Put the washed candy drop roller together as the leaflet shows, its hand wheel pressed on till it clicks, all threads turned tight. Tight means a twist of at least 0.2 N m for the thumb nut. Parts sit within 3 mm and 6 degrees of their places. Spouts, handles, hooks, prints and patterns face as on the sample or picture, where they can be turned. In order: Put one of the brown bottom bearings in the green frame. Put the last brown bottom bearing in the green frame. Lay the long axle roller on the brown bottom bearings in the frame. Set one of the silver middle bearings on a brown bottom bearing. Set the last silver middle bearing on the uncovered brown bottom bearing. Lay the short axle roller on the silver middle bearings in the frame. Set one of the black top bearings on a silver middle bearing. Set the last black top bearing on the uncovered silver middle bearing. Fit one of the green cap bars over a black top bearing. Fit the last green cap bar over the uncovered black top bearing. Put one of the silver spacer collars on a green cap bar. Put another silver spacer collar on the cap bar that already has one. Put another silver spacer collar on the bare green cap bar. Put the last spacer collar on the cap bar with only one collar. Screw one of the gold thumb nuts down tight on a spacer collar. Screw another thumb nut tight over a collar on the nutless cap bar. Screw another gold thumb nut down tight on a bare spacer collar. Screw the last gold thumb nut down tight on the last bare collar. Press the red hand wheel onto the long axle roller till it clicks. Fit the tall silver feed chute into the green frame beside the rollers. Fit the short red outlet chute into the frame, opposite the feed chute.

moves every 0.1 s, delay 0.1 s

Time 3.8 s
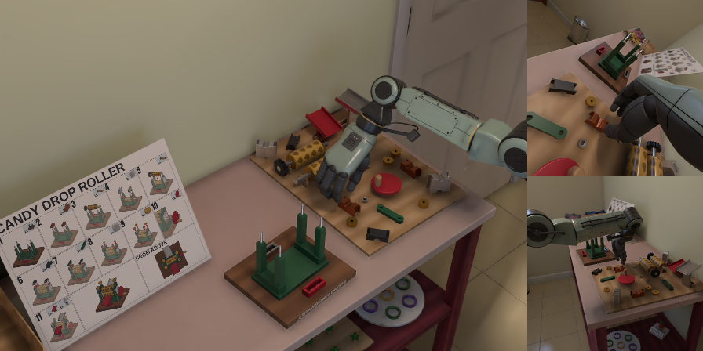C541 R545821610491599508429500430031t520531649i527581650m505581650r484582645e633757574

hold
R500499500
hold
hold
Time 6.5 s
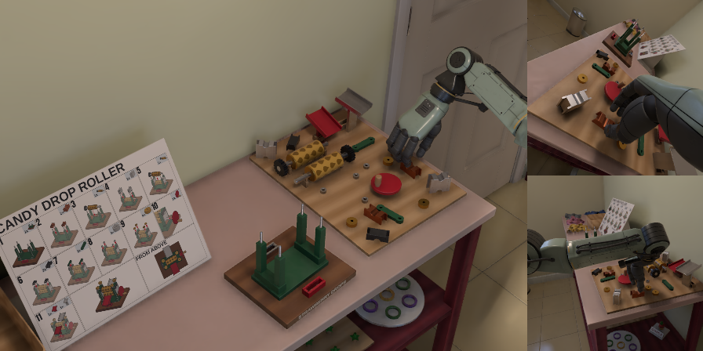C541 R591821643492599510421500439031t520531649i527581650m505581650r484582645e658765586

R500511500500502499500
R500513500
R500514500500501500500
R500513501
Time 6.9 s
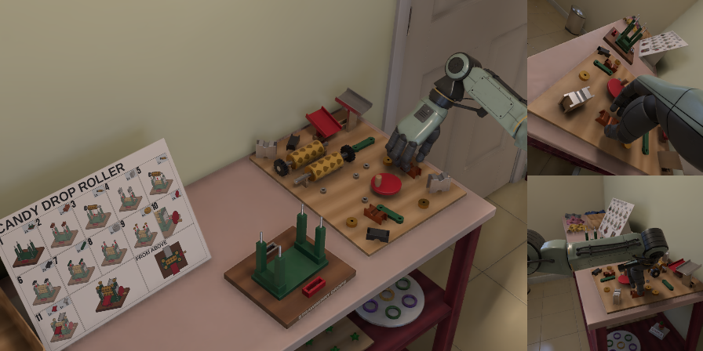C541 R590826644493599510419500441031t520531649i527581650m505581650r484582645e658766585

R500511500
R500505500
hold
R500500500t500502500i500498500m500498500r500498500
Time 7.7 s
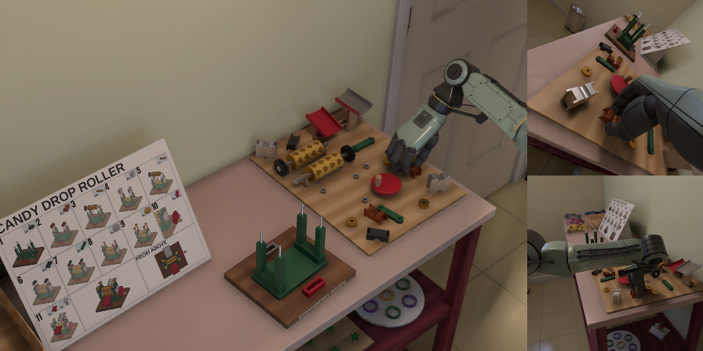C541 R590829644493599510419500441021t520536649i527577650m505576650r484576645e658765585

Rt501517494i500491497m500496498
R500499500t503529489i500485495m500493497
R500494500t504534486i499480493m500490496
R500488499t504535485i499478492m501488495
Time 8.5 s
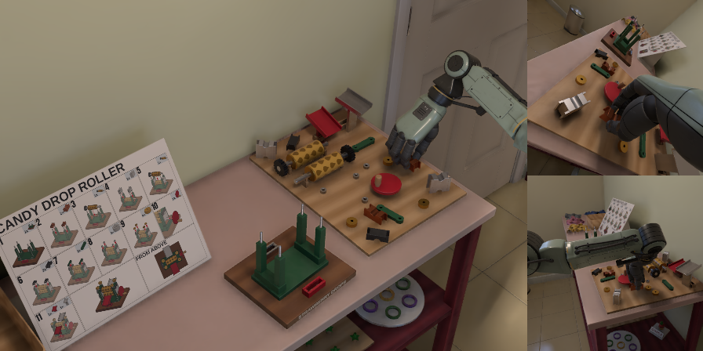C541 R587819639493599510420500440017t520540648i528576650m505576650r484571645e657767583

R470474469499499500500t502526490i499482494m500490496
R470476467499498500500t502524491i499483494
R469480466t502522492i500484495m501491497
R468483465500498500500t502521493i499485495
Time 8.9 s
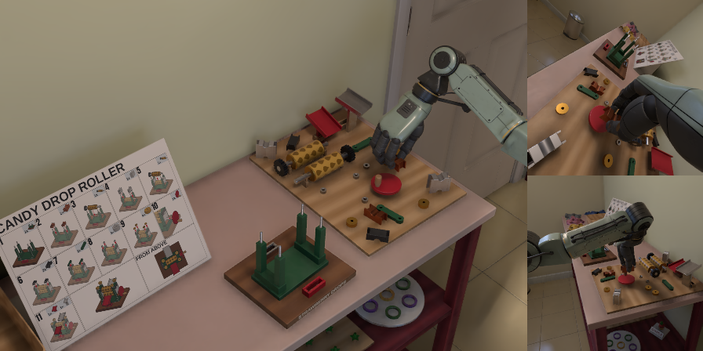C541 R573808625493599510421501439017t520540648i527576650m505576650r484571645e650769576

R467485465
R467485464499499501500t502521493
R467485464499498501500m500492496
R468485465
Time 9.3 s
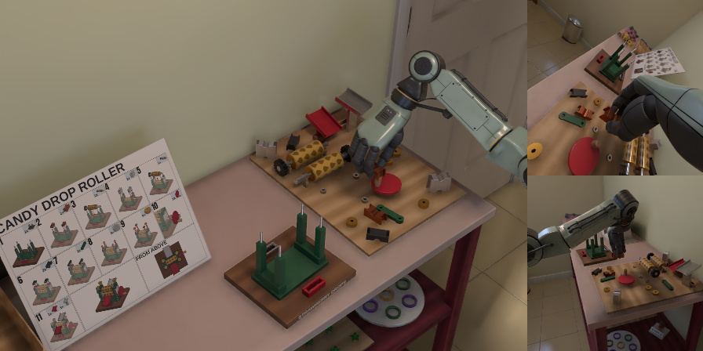C541 R559802609493599509423500437018t520539648i527576650m505576650r484571645e643769570

R468484465500499500500t502523492
R468483465500498500500t502525492i500484495m500491497
R468482465t502526491i500483494
R468481465499499501500
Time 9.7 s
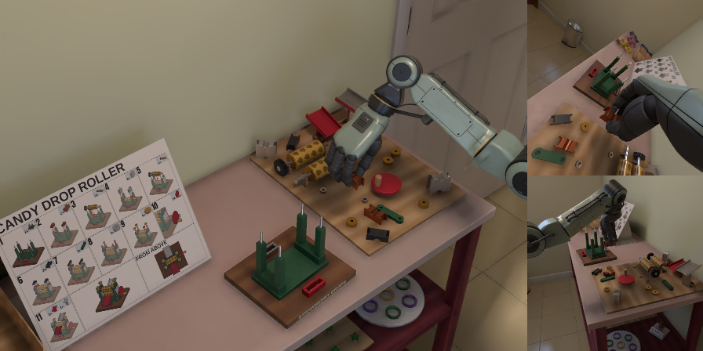C541 R544794593493599509424501435017t520539648i527576650m505576650r484571645e634765564

R469482465499498501500t502524491
R468482465t502523492i500484495
R468485465500499501500t501521492i500485495m501492496
R467488464500498501500t501521493m501492497
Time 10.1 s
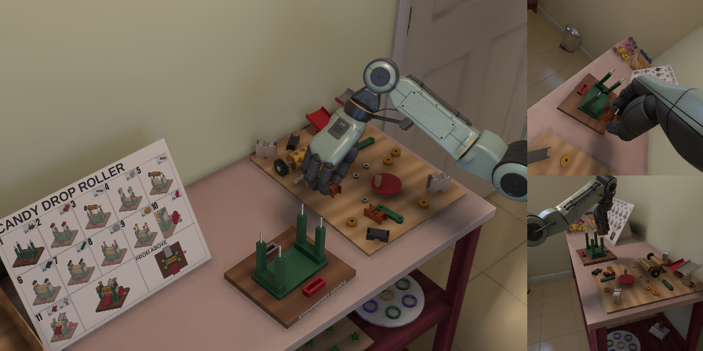C541 R530787577492599509425500434017t520539648i527576650m505576650r484571645e625760558

R467491463t501520493
R467494463500499500500t501521493
R467496464500498501500
R467498464
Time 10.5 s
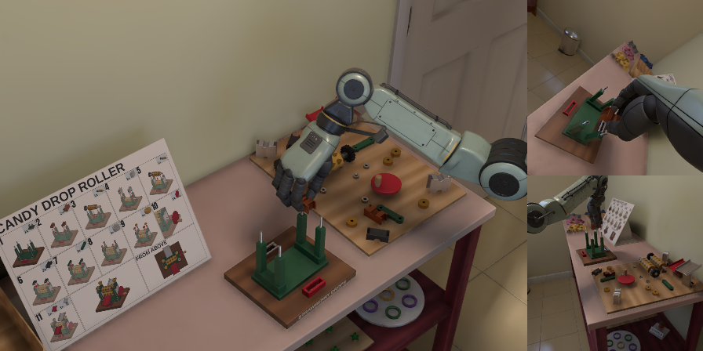C541 R515784560492599509427500432018t520539648i527576650m505576650r484571645e615752551

R471500468500499501500
R476502474500499501500
R480505479500499501500
R484509483
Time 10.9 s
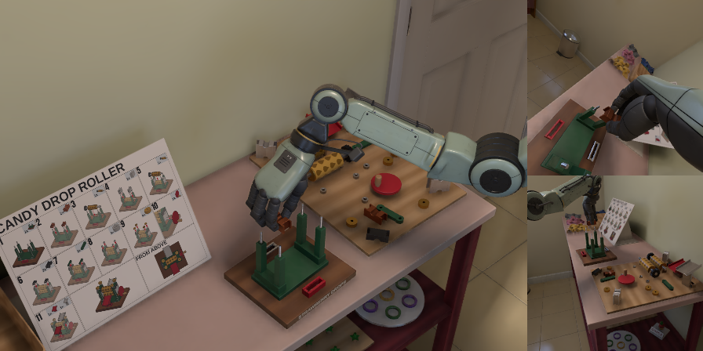C541 R503786547492599508428500430018t520539648i527576650m505576650r484571645e608744545

R491516490
R497521496
R500521500
R500517501
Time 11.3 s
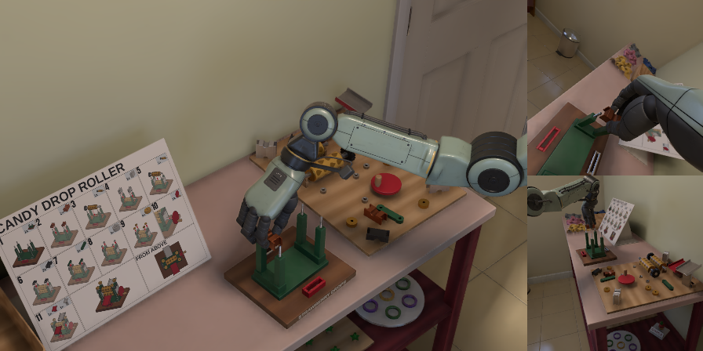C541 R501795545492599509428500430018t520539648i527576650m505576650r484571645e607743544

R501509501
hold
hold
hold
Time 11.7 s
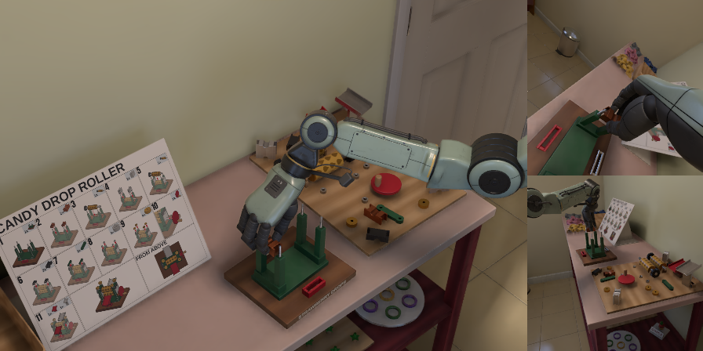C541 R501797545491599509428500430018t520539648i527576650m505576650r484571645e607744544

hold
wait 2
R501501501499498501500
R502503501499497503500
R502507501
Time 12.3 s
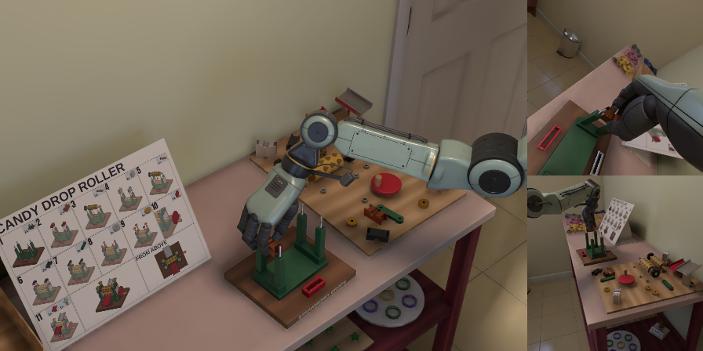C541 R501797545489599507430498429018t520539648i527576650m505576650r484571645e608745544

R502511500
R501516500
R500520500
R500523500
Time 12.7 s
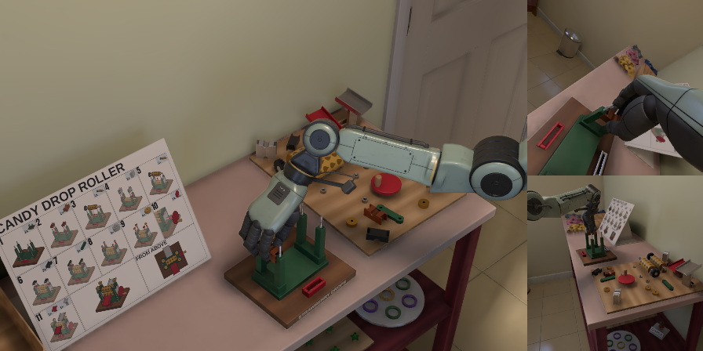C541 R501804545489599507430497428018t520539648i527576650m505576650r484572646e609746544

R501525500t502520493r500495498
R501525500
R500523500
R500519500
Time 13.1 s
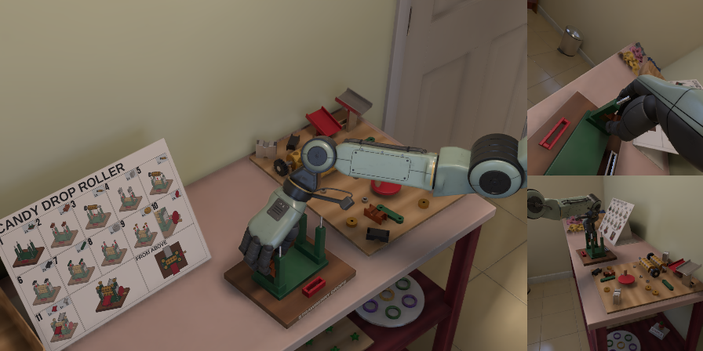C541 R501816545489599507430497428018t520539648i527576650m505576650r483571645e607744545

R501513500t502522492m500492496r501497499
R501507500500500500500
hold
Rt502524492i500484495m501492497
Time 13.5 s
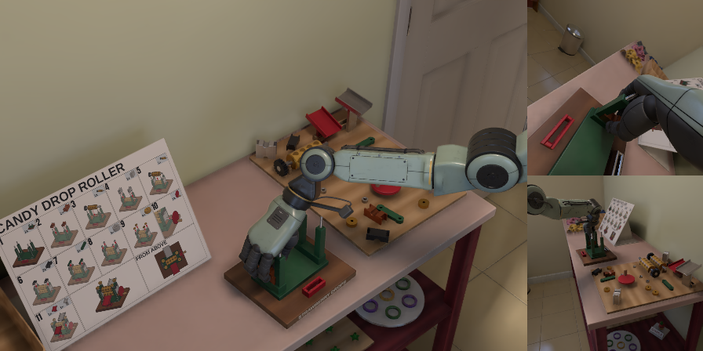C541 R501818545489599508430498428018t520539648i527575650m505576649r484571645e606741545

Rt502525491m501491497
Rt501520494i499487496m500493498
Rt500507498i499496499m500498499r500499500
Rt500499500i500501500m499500500r500501500
Rm500501500
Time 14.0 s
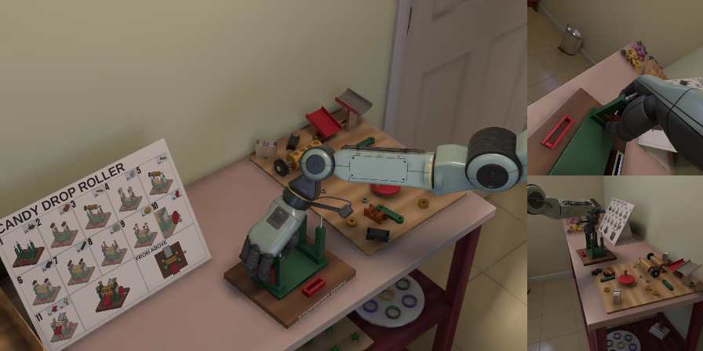C541 R501819545489599507430498428020t520537648i527576650m505576650r484572645e606741545

Ri500501500r500501500
Rt500500499m500501500r500501500
Rt500498499i500503499m500503499r500503500
Rt500497499i500503499m500503499r500503500
Rt500498501i500502500
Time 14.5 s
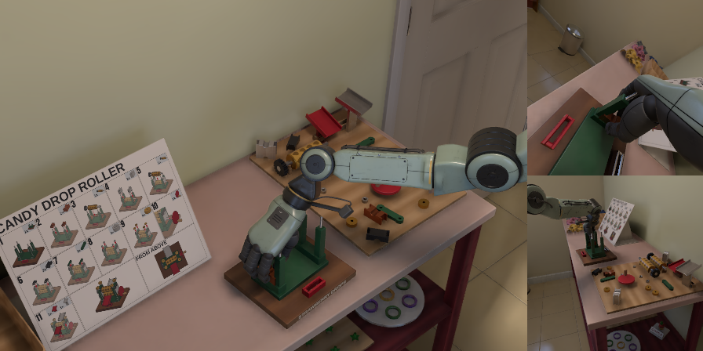C541 R501818545489599507430498428024t520535648i527579649m505579649r484574645e606741545

Rt500497501r500505500
R500500500m500500501r500506500
R500493500m500500501
R500484500t500497500i500502500m500502500r500504500
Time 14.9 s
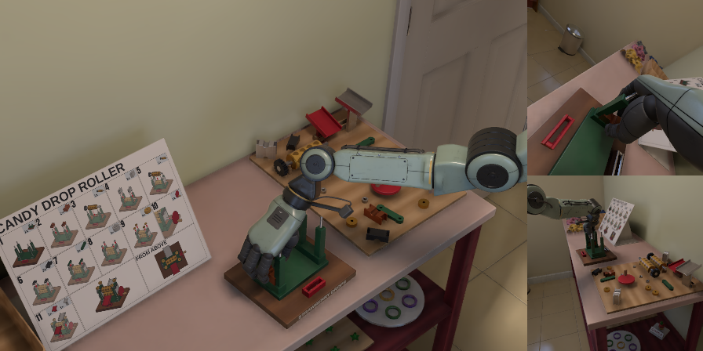C541 R501818545489599507430498428029t519532648i527580650m505580650r484580645e606742545

R500470501t500494500i500506500m500506500r500506500
R501458501t500491500i500509500m500509500r500508500
R503452503500502500500t500490500i500510500m500510500r500510500
R506452505500504500500t500490500i500510500m500510500r500510500
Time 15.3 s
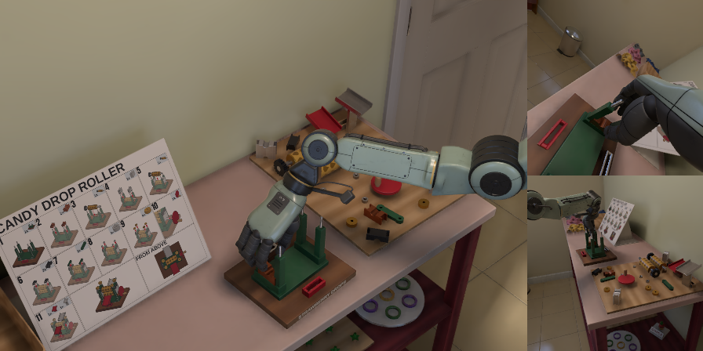C541 R501803545488599508430497429043t519525648i527588650m505588650r484588645e609747544

R511455509500507499500
R515460514501509499500
R518462518501512500500
R522463521500515499500
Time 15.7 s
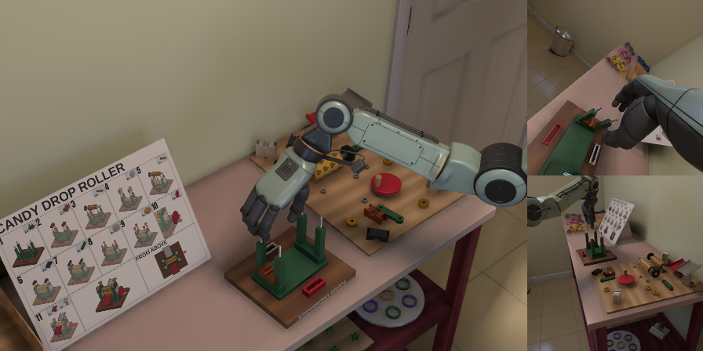C541 R507784550489599510422498437059t519517648i527596650m505596650r484596645e614753545

R525480523501516499500
R527510524501517499500
R529527527501519499500
R532525530501522498500
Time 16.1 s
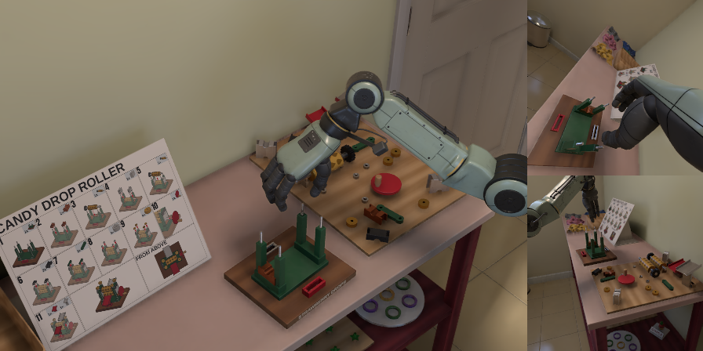C541 R518781560492599513409498459059t519517648i527596650m505596650r484596645e623764546

R534518532502523498500
R536515534502524499500
R535518532502523499500
R533526530502522498500
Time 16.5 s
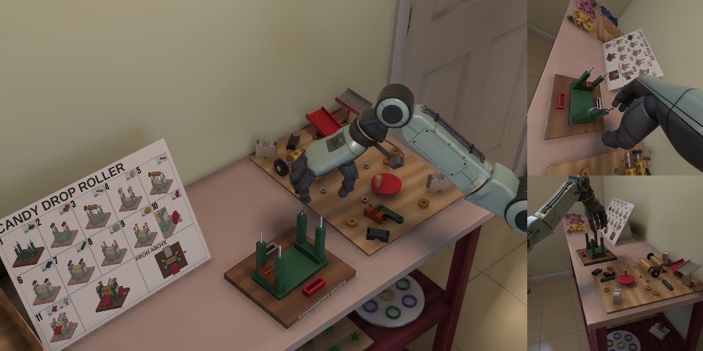C541 R534789575499599516400500494059t519517648i527596650m505596650r484596645e636775545

R531532529501521498500
R530534529501520499500
R529533528502520499500
R529533527502519498500
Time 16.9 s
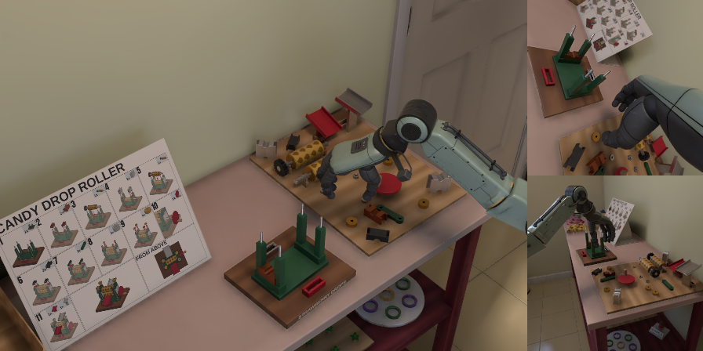C541 R548803588506598517403501526059t519517648i527596650m505596650r484596645e647782543

R529533527501519498500
R527533526501518499500
R522528521501515499500
R515518514501510499500
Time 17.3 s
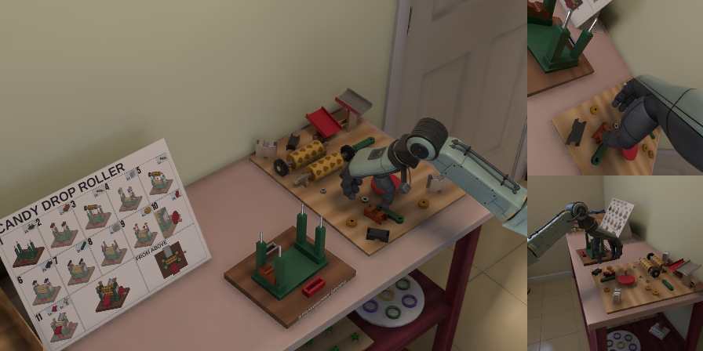C541 R561817599512598515414503552059t519517648i527596650m505596650r484596645e655786542

R508510508501505499500
R503504503
hold
R500500500500500500500
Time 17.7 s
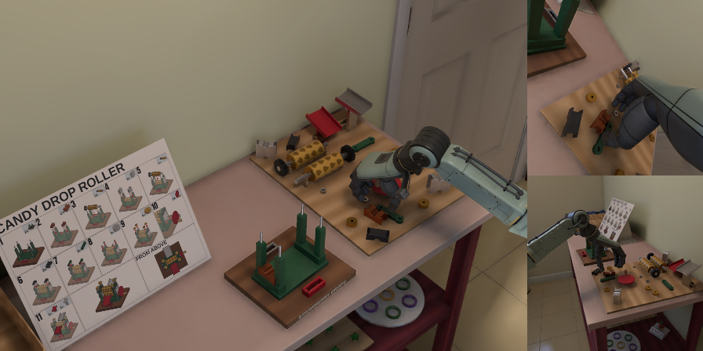C541 R564821602514598515418503558059t519517648i527596650m505596650r484596645e656787542

hold
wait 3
R501505499500501500500
R502510498
R501513499501501500500
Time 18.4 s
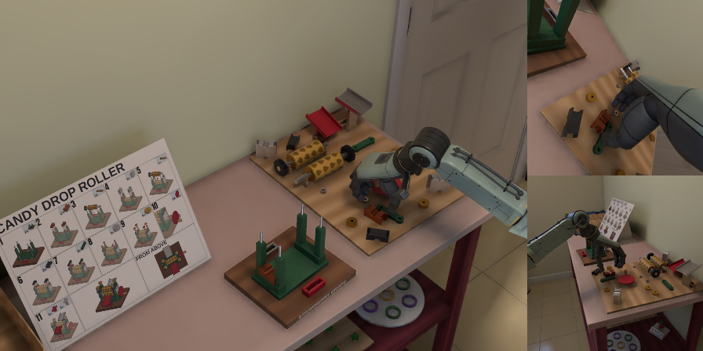C541 R564822602514598515419503558059t519517648i527596650m505596650r484596645e657787541

R500513499
R501513499
R501511500
R500506500
